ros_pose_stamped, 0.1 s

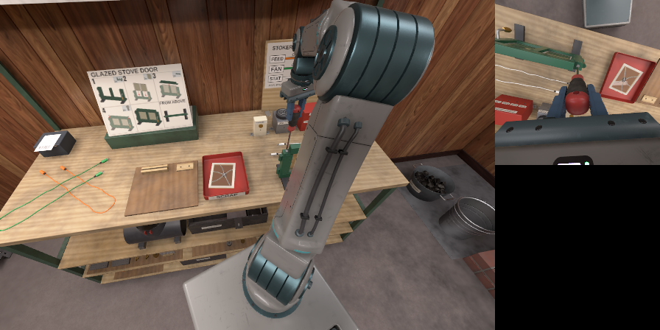R 427 -299 357, -1 0 -100, 0 100 0, 31. Base. Head -28 50. Camera -8 114 778, 57 -30 -77, -47 -88 0
pose: {position: {x: 0.4270, y: -0.2994, z: 0.3567}, orientation: {x: 0.001, y: -1.000, z: 0.000, w: 0.004}}
gripper: {position: 0.0312}
base: {forward: 0.0000, left: 0.0000, turn_left: 0.000}
head: {pan: -0.489, tilt: 0.872}

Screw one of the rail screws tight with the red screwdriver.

pose: {position: {x: 0.4275, y: -0.2985, z: 0.3566}, orientation: {x: 0.256, y: -0.967, z: 0.001, w: 0.003}}
gripper: {position: 0.0215}
base: {forward: 0.0000, left: -0.0001, turn_left: 0.000}
